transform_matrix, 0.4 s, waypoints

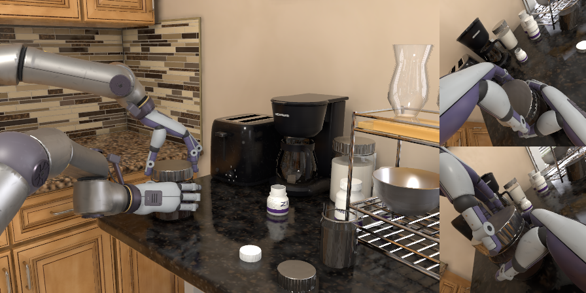R 568 347 57, 48 81 -33, 86 -50 1, 106, tips 16 -11 136, 29 120 134, 6 113 138, -17 113 134. L 569 336 123, 0 1 -100, -100 8 0, 101, tips 16 9 137, 28 -107 139, 6 -109 138, -17 -104 134. Camera 253 -624 413, 41 88 -23, 91 -42 0
right matrix: 0.160 0.864 0.478 0.568 0.292 -0.504 0.813 0.347 0.943 0.009 -0.333 0.057; gripper: 0.106; thumb: 0.016 -0.011 0.136; index: 0.029 0.120 0.134; middle: 0.006 0.113 0.138; ring: -0.017 0.113 0.134
left matrix: -0.078 -0.997 0.003 0.569 -0.997 0.078 0.007 0.336 -0.007 -0.003 -1.000 0.123; gripper: 0.101; thumb: 0.016 0.009 0.137; index: 0.028 -0.107 0.139; middle: 0.006 -0.109 0.138; ring: -0.017 -0.104 0.134

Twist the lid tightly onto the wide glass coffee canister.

right matrix: 0.162 0.865 0.475 0.568 0.293 -0.502 0.814 0.348 0.942 0.007 -0.334 0.057; gripper: 0.095; thumb: 0.017 0.016 0.140; index: 0.029 0.104 0.138; middle: 0.005 0.102 0.139; ring: -0.017 0.105 0.136
left matrix: -0.498 -0.867 0.011 0.566 -0.867 0.498 0.009 0.336 -0.014 -0.005 -1.000 0.120; gripper: 0.085; thumb: 0.018 -0.020 0.141; index: 0.028 -0.090 0.140; middle: 0.004 -0.097 0.138; ring: -0.019 -0.100 0.134
